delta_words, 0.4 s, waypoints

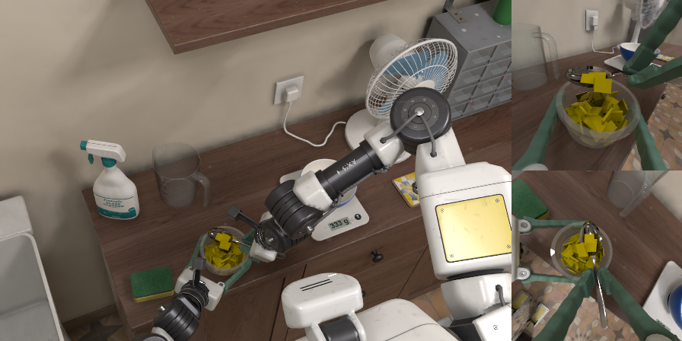R 67 1234 715, -25 89 37, 29 -30 91, 6. L 13 1295 724, 39 33 86, 90 9 -44, 107. Camera 1349, 5 80 60, 100 -7 0

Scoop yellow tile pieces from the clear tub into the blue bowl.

R right 8 down 10 away 2 tipnear 5 ccw 1 tipleft 1 close 6 L right 15 down 12 near 1 ccw 8 tipright 4 close 4
